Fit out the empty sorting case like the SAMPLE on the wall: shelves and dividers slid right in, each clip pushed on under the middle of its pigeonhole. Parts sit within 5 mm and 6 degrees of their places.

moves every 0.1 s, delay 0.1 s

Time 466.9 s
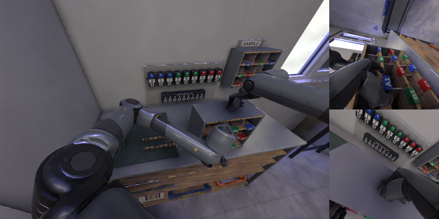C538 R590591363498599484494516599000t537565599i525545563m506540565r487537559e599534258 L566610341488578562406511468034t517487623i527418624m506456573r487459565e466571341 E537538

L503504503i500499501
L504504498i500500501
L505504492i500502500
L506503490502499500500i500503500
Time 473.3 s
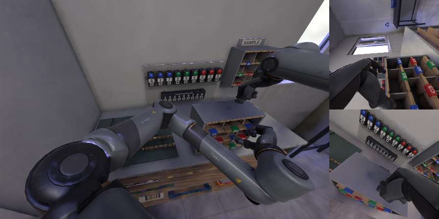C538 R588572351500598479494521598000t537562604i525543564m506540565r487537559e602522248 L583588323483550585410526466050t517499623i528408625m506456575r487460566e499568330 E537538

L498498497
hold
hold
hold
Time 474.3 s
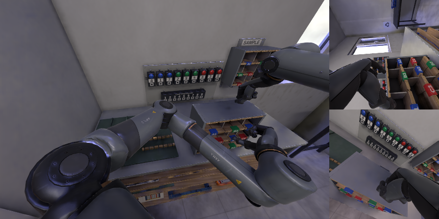C538 R588572351500598479494521598000t537562604i525543564m506540565r487537559e602522248 L583587322483550585410526466050t517499623i528408625m506456575r487460566e499568330 E537538

hold
hold
hold
hold
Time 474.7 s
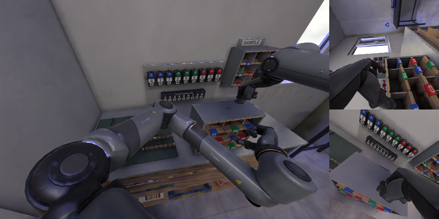C538 R588572351500598479494521598000t537562604i525543564m506540565r487537559e602522247 L583587322483550585410526466050t517499623i528408625m506456575r487460566e499568330 E537538

hold
hold
hold
hold
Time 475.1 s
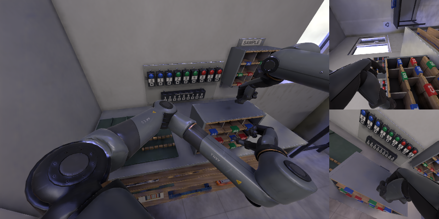C538 R588572351500598479494521598000t537562604i525543564m506540565r487537559e602522247 L583587322483550585410526466050t517499623i528408625m506456575r487460566e499568330 E537538

done
